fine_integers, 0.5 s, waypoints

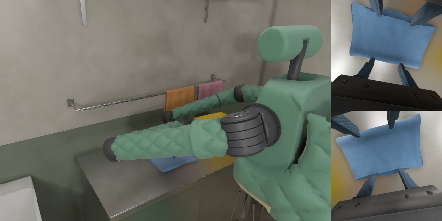R 783 -48 77, -7 1 -100, 13 99 0, 64. L 669 -37 77, 7 -1 -100, -13 -99 0, 64. Base. Camera -270 881 948, 70 -59 -40, -64 -77 3
78281,-4846,7725,-1974,-30612,-101,6432,66915,-3725,7707,31295,-2028,1043,6432,0,0,0

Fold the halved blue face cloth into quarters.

78192,-4943,2476,-1850,-30673,-18,6432,66873,-3839,2505,31313,-1902,1162,6432,-1,5,1
